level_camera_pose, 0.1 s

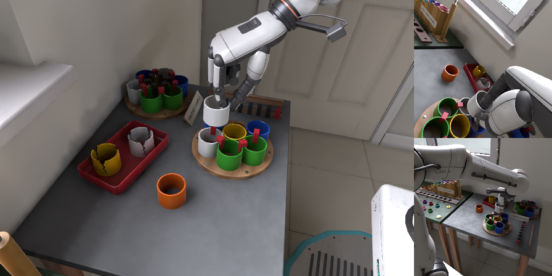R 62 370 521, -10 99 -3, -97 -10 -20, 0, tips 21 56 176, 24 74 178, 9 64 90, -14 60 80, -31 60 73. Base. Camera 493, 3 67 74, 100 -5 0
R516592380490599497403490480000t500500500i500500500m500500500r500500500l500500500 B500500500

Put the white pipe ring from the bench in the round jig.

R525593389492600496404491472000t501514495i502486495l501500500
